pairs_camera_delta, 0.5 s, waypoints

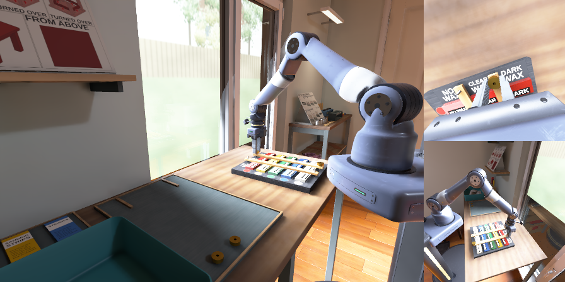R 227 47 1163, 2 97 25, 65 -20 73, 25. Base. Camera 395, -1 -97 -24

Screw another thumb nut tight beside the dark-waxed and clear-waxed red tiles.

position x=+0 y=+1 z=+0 rotation rx=+0.9 ry=+64.9 rz=+16.3 grip=-10 | base forward=+0 left=+0 turn_left=+0.0
